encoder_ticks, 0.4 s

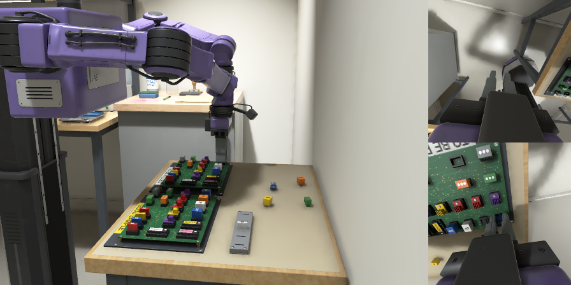R joints 88 1 74 83 -64 -87 -71, 424 95 36, -1 1 -100, 1 100 1, 14. L joints 164 75 7 123 71 88 -171, 400 364 129, 1 0 -100, 0 -100 0, 19. Torso joints 742. Base. Camera 560 -996 357, -14 96 -24, 99 14 -1
3046,2054,2887,2992,1319,1055,1235,14,3910,2904,2127,3448,2853,3049,104,19,742,0,0,2048

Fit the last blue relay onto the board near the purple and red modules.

3058,2057,2888,3000,1339,1051,1236,0,3919,2906,2122,3450,2851,3054,103,19,741,0,0,2048
